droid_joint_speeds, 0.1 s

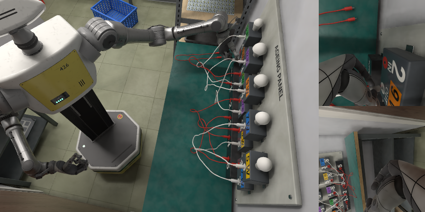R joints -41 12 4 125 97 -64 50, 265 -158 868, 14 94 31, 70 13 -70, 10, tips 17 32 122, 18 70 123, 7 47 80, -11 43 71. L joints -5 51 43 87 68 -86 134, 458 776 1001, 94 -24 -25, 22 -16 96, 0, tips 18 -38 122, 20 -59 123, 7 -48 69, -11 -46 61. Torso joints 797. Base. Camera 693 -6 1868, -34 29 -90, 69 72 -2

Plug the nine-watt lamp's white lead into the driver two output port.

[0.00, 0.00, 0.00, 0.00, 0.00, 0.00, 0.00, 0.90, 0.000, 0.000, 0.000, 0.000, 0.000, 0.000, 0.000, 0.000, 0.000, 0.000, 0.000, 0.000, 0.00, 0.00, 0.00, 0.00, 0.00, 0.00, 0.00, 0.99, -0.001, 0.012, 0.012, -0.002, -0.004, 0.017, 0.000, 0.000, 0.000, 0.000, 0.000, -0.014, 0.000, 0.000, 0.000, 0.00]
